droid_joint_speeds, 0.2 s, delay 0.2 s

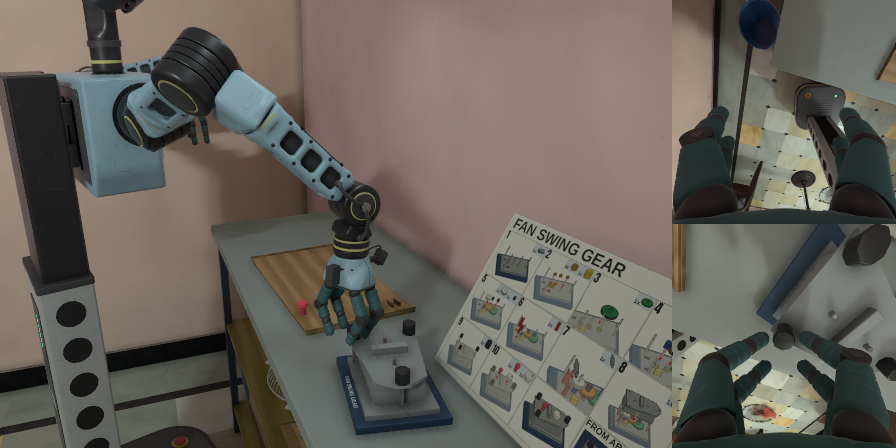R joints 21 115 -65 104 106 -50 67, 246 -574 95, -8 -2 -100, 22 -98 0, 30, tips 18 -23 131, 19 24 131, -19 23 131, -19 -22 131. L joints 114 89 -95 129 -78 104 -48, 342 334 297, 0 0 -100, 0 -100 0, 112, tips 19 66 131, 19 -66 131, -19 -66 131, -19 66 131. Torso joints 741. Base. Camera -240 -1246 555, 54 78 -31, 82 -57 -1

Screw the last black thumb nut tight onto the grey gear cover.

[0.15, -0.01, -0.10, 0.01, -0.15, 0.13, -1.97, 0.73, 0.000, 0.000, 0.000, 0.000, 0.000, 0.000, 0.000, 0.000, 0.000, 0.000, 0.000, 0.000, 0.00, 0.00, 0.00, 0.00, 0.00, 0.00, 0.00, 0.00, 0.000, 0.000, 0.000, 0.000, 0.000, 0.000, 0.000, 0.000, 0.000, 0.000, 0.000, 0.000, 0.000, 0.000, 0.000, 0.00]
